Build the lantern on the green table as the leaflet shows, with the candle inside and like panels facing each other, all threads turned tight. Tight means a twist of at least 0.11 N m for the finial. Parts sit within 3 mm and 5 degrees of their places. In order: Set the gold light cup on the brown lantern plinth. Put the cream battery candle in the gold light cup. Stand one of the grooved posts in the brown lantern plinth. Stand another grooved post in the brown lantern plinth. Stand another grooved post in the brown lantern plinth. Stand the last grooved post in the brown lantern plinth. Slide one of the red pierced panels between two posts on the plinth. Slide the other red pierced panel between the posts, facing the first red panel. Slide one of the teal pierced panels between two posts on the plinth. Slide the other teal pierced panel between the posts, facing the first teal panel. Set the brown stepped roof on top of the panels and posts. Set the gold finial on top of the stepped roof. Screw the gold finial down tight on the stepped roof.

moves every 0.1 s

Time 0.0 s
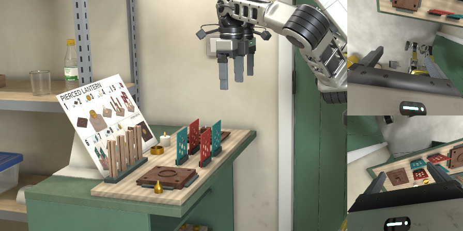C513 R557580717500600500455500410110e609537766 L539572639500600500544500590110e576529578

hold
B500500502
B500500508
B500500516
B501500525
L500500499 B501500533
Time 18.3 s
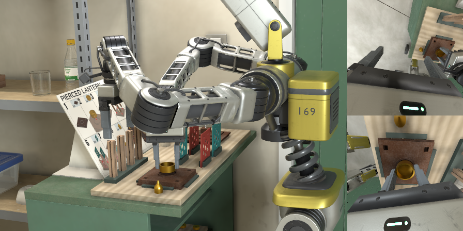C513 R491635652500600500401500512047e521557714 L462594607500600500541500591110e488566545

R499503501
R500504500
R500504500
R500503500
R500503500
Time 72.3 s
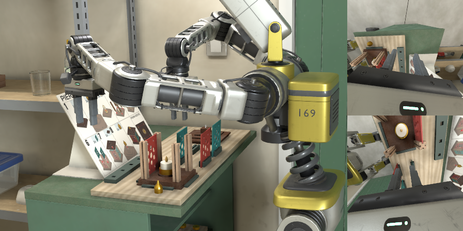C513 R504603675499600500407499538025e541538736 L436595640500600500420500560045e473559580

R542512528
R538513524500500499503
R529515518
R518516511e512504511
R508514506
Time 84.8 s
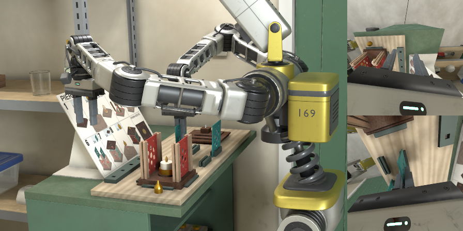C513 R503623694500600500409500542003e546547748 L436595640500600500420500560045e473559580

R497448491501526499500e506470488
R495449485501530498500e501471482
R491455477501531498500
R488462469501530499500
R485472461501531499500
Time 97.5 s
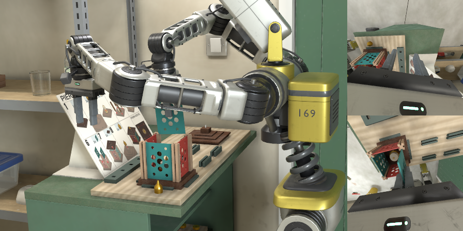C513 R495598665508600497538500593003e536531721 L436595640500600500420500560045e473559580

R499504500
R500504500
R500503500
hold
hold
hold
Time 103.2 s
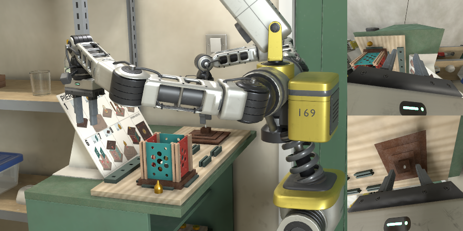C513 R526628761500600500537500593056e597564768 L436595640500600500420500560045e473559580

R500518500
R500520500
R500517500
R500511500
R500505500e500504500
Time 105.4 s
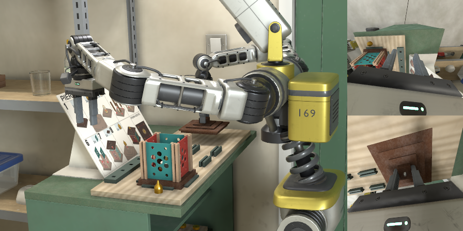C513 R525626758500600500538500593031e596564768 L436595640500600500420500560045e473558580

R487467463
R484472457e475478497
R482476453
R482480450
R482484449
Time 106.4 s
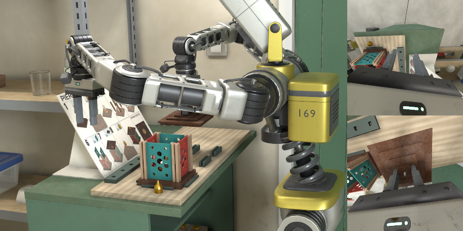C513 R508605703501600500538499593031e560544755 L436595640500600500420500560045e473558580

R481489448
R481489449
R481489449
R481489448
R481489448e471489458
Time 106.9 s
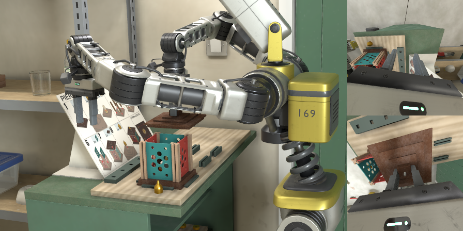C513 R499600678501600500538499593031e541538736 L436595640500600500420500560045e473558580

R481491449
R482494450
R485503458
R488510469
R493513483
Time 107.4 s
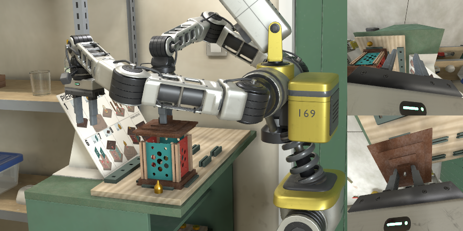C513 R492599654501600500538499593031e529537715 L436595640500600500420500560045e473558580

R497512494
R500507500
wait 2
R500499500
hold
R500500500
R500502500
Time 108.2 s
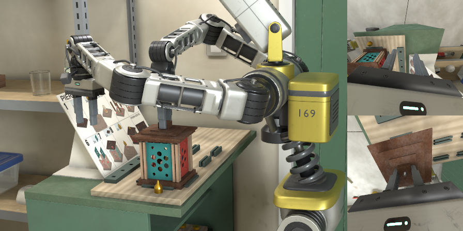C513 R491603652501600500538500593031e528538713 L436595640500600500420500560045e473558580

R500503501
R500504500
R500505500
R500505500
R500505500
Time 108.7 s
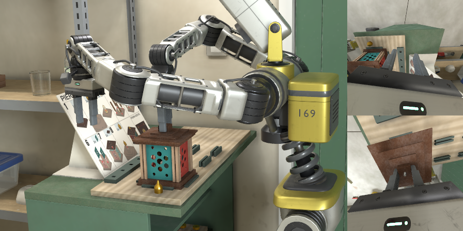C513 R491605652501600500538500593031e528539714 L436595640500600500420500560045e473558580

R500504500
R500502500
hold
hold
R500502500500500500517
hold
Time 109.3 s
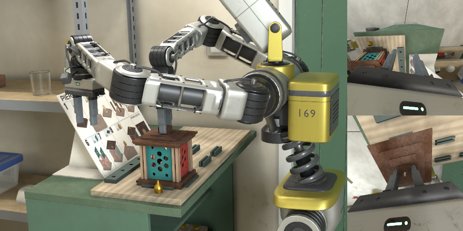C513 R491607652501600500538500593046e527540714 L436595640500600500420500560045e473558580

hold
hold
R500496500
R500490500
R500481501 L503502499500505500500
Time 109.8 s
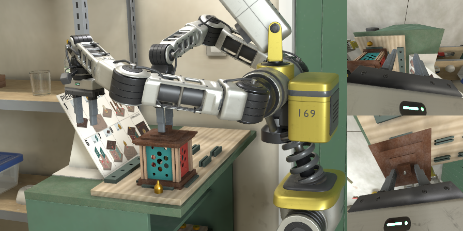C513 R491605652501600500537500593048e528539714 L436595640500600500420500560045e473558580

R501472502 L508505497499513501500
R508471510500500500503 L513509494498522502500
R519479522 L517511492498530502500
R528490532500500500505 L519513492498534502500
R532497538 L520514492499535503500
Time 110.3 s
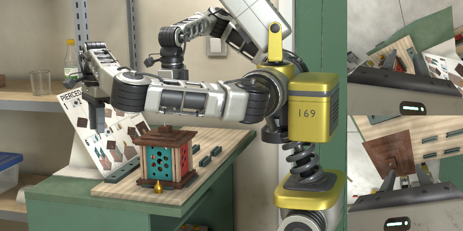C513 R498594661500600500537500593053e535534723 L443600637496600498453500588045e474562574

R533501540500500500503 L520514492499536503500
R533502540 L520513492499536503500e505506480
R534503541 L520514492500535503500e506504481
R534503540 L520514492500535503500
R530503536501500499503e537505529 L520514493501535503500
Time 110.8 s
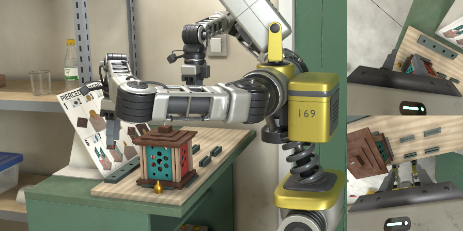C513 R516595685499600499537501593060e552535745 L455608633489599503524500597045e477565563

R524502530 L520513493501535503500
R518502522 L520514492501535503500
R512501514 L521514493502535502500
R507501508 L521514494502535502500
L521514493503535502500
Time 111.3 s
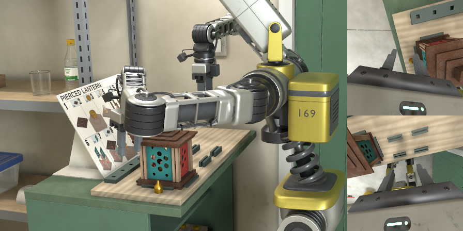C513 R523595694500600500538500593059e564538754 L467616630489598514578500562045e482570552

L522514493503535501500
L522513493503535501500
R500500500 L522513493503536501500e514503482
L523514493503536500500
L521516493503535500500
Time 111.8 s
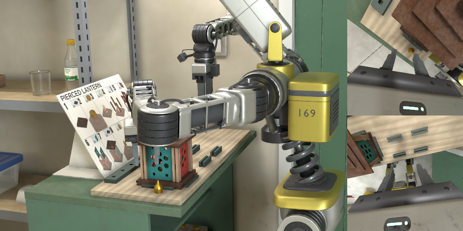C513 R523595694500600500538500593059e564538754 L479623626500597524600500502045e490574543

L519518494503535500500
L514518496503530499500
L507515498502521499500
L502510499501512500500
L501505500
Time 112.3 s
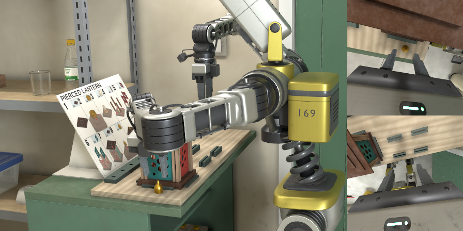C513 R523595694500600500538500593059e564538754 L484631625510596526593500462045e492577540

hold
hold
hold
L501506501
L502514503
L503521506
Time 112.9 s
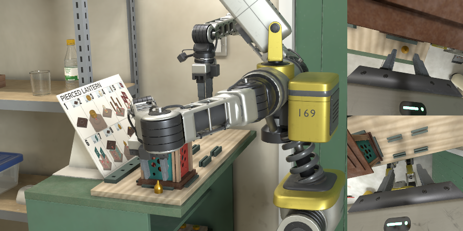C513 R523595694500600500538500593059e564538754 L484634626510596525593500462045e492577541

L503524507
L503521505
L501514503
L500506502
hold
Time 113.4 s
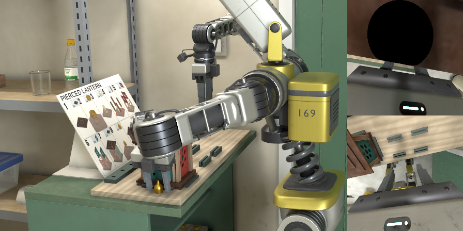C513 R523595694500600500538500593059e564538754 L485643628510596526593500462045e490581543

L500500500
L500500499500500500460
L500500500500500500460
L500500500500500500473
hold
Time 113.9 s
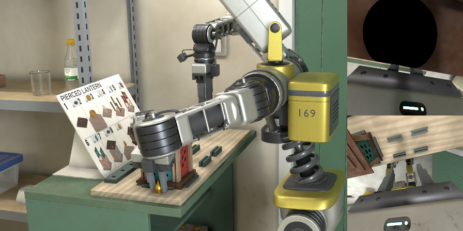C513 R523595694500600500538500593059e564538754 L485643628510596526593500462024e490581543

hold
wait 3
L499493498
L498484496
L497470492
L495458490
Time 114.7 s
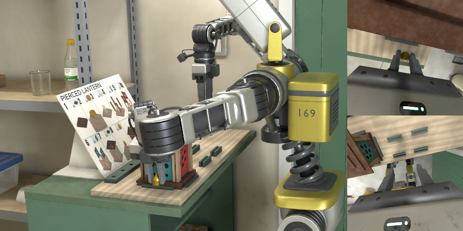C513 R523595694500600500538500593059e564538754 L484633626510596526593500462024e491578541

L496452490e506484492
L497452493500498499500e505485496
L498459500500487499500e501489500
L500466507500475500500e497490503
L502471513500469500500
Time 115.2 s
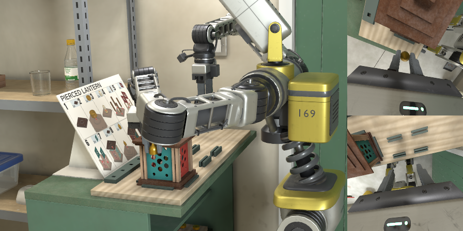C513 R523595694500600500538499593059e564538754 L483611625503596527599501486024e493572539

L503474517500466500500
L505478520500465499500
L506479523500464500500
L506482524500464500500
L507484525501465500500e482477537
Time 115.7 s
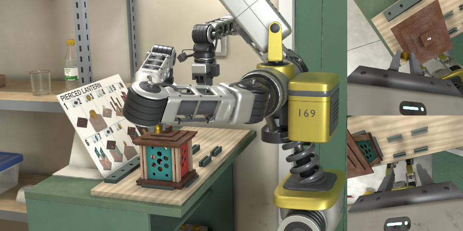C513 R523595694500600500538499593059e564538754 L485601635488596524590501543024e483564552

L507485525501465499500
L508485525501464499500
L509485525500464500500
L509487524500465500500
L507495520501468500500
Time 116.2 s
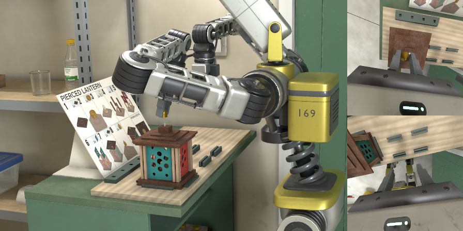C513 R523595694500600500538499593059e564538754 L490593650475596511540500592024e476550576

L505504515501472500500
L503510507501479500500e501492519
L501511502500486500500
L500507499500493500500
hold
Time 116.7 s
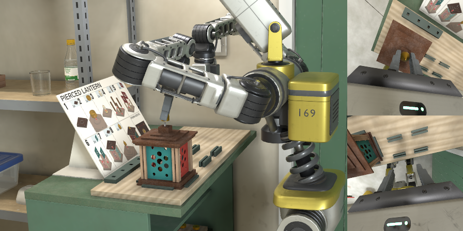C513 R523595694500600500538499593059e564538754 L490597653472596503513500599024e475547585

L500500500
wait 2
L500500500
L500501499
L500503499500499500500
L500505500
L500505500
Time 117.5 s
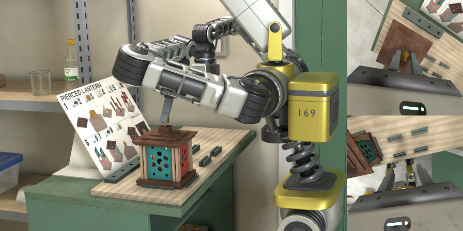C513 R523595694500600500538500593059e564538754 L490598653472596503512500599024e475547585

L500505500
L500505500
L500505500
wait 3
L500500500
hold
hold
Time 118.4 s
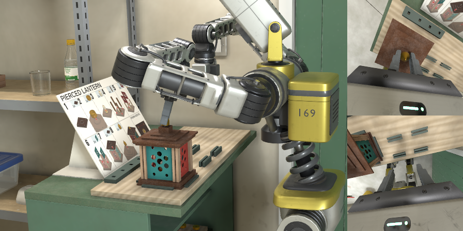C513 R523595694500600500538500593059e564538754 L490600652472596503512500599024e475548585

hold
L500500500500500500511
hold
hold
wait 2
L501501500500500496500
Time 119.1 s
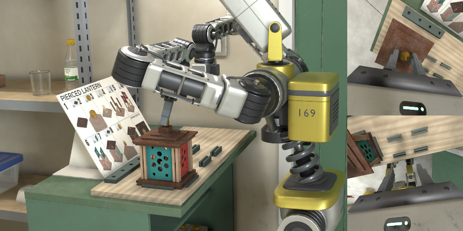C513 R523595694500600500538500593059e564538754 L490600652472596503512500599035e475548585

L501502500499500490500
L501502499498500487500
L501501499498500487500
L502500500498500488500
L502500500498500488500
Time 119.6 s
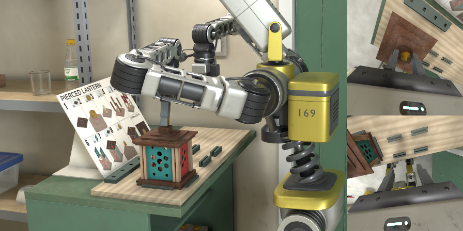C513 R523595694500600500538500593059e564538754 L491601652493600501512500599035e474553583

L501501499498500492500
hold
L500500500
hold
L500500500500499500500
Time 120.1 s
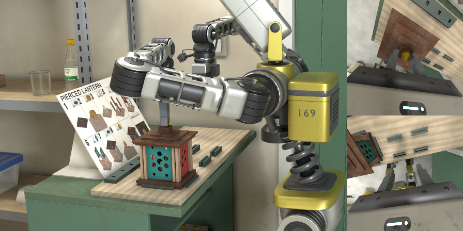C513 R523595694500600500538500593059e564538754 L491601652500600500512500599035e473554583

L500500500500483500500
L500500500500463500500
L500500501500452500500
L500500501500450500500e503490498
L500500501500449500500
